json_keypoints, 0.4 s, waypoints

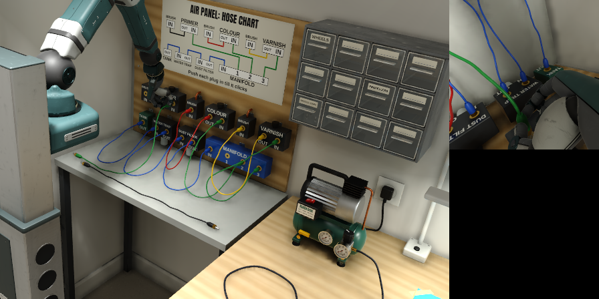R 625 54 209, 52 -52 -68, 1 80 -60, 3, tips 17 34 106, 18 58 108, 6 44 64. Camera -746 -1068 897, 77 47 -43, 56 -82 10
{"arm": {"points": [562.5, 116.3, 290.8, 624.7, 45.2, 216.0, 624.9, 63.1, 202.4], "thumb": [17.3, 33.7, 106.1], "index": [18.4, 58.1, 108.3], "middle": [6.4, 44.3, 64.3]}}

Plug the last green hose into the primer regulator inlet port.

{"arm": {"points": [565.1, 115.5, 291.4, 627.2, 45.9, 215.3, 626.9, 61.8, 203.1], "thumb": [18.3, 40.7, 103.1], "index": [20.4, 50.1, 103.3], "middle": [6.4, 44.3, 65.3]}}
